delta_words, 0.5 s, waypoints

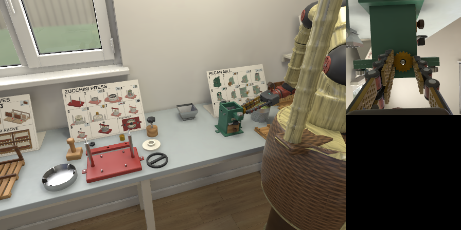R 394 565 1070, -91 31 -29, 30 0 -95, 32. Base. Camera 690, -2 48 88, 100 4 0

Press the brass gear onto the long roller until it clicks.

R left 1 up 4 away 1 tipaway 0 close 10 B500500500
